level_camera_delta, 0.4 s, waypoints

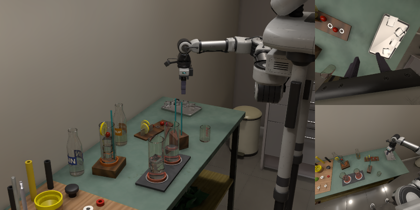R 122 701 1864, -1 100 -1, 3 1 100, 48. Base. Camera 1701, 0 39 92, 100 1 0

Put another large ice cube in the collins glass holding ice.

R554549586500523500500 B500500500
